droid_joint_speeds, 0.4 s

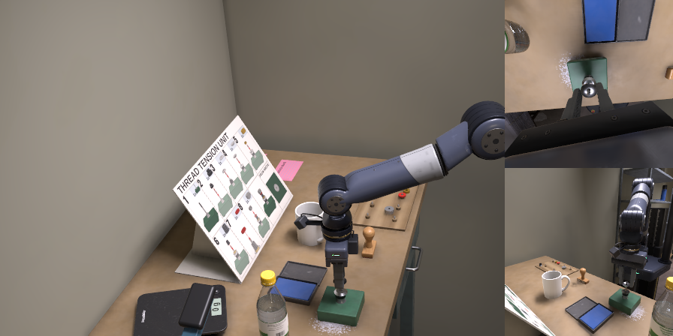R joints -28 44 63 0 73 8, 539 255 101, -1 0 -100, 34 -94 0, 29. Torso joints 512. Camera 19 1376 1103, 47 -73 -49, -87 -49 -10

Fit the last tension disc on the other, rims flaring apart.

[0.00, 0.02, 0.04, 0.00, -0.05, 0.00, 0.80, 0.000]
